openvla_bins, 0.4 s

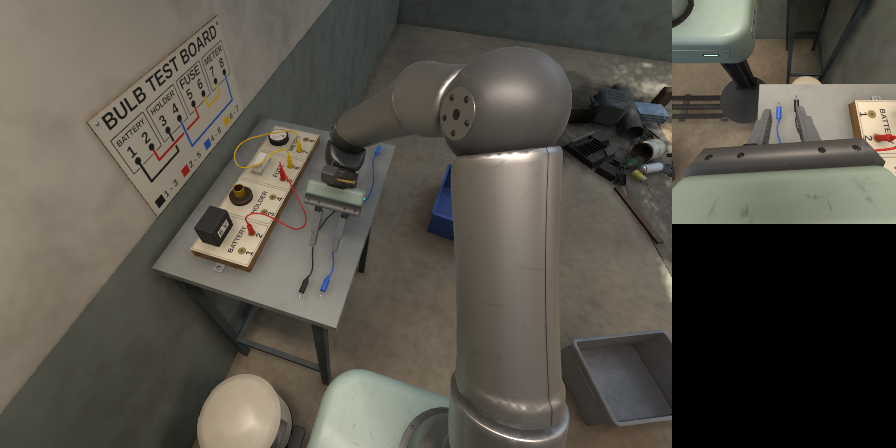R -23 38 665, -22 95 21, -96 -25 9, 35. Camera 1504, 0 -58 -81

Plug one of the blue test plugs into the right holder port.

135 156 152 102 139 135 82
